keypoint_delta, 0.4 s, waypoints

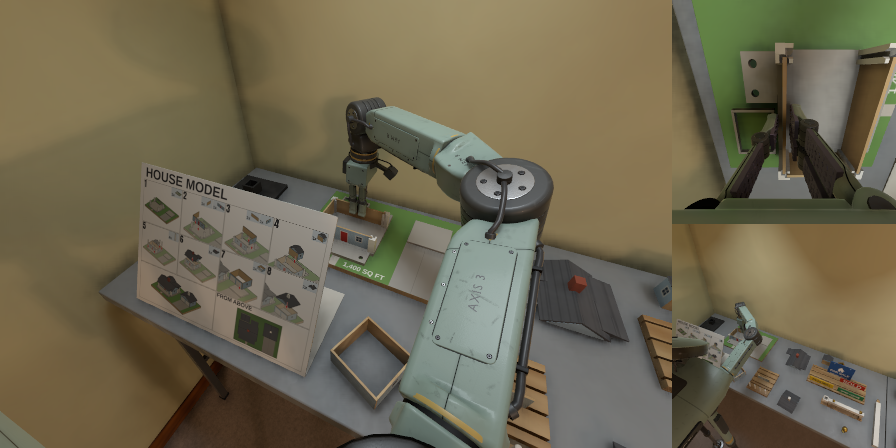R 64 488 613, 0 100 -1, -44 -1 -90, 14. Base. Camera 1317, 0 67 74, 100 0 0

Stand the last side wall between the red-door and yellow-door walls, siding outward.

R500493500502500504498499496 B500500500
